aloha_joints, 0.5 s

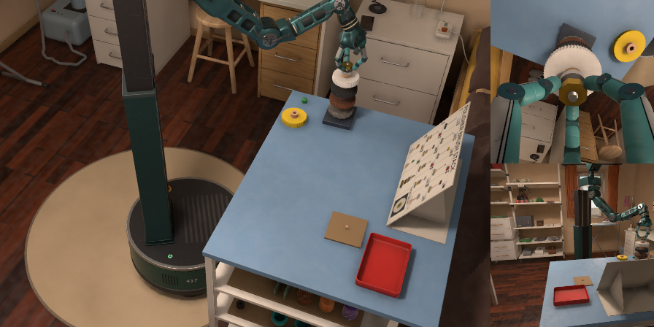R joints -6 42 75 -25 -85 -143, 637 11 254, 0 1 -100, -81 59 1, 34, tips 0 -25 152, 23 13 152, -21 12 152. Torso joints 763. Base. Camera 2 -1736 1545, 10 70 -70, 99 -14 1
[-0.102, 0.725, 1.305, -0.441, -1.484, -2.491, 0.23, 0.000, -0.025, 0.152, 0.023, 0.013, 0.152, -0.021, 0.012, 0.152, 0.763, 0.000, 0.000, 0.000]

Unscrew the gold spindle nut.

[-0.143, 0.988, 0.757, -0.707, -1.847, -1.512, 0.32, 0.000, -0.032, 0.152, 0.028, 0.016, 0.152, -0.028, 0.016, 0.152, 0.763, 0.000, 0.000, 0.000]
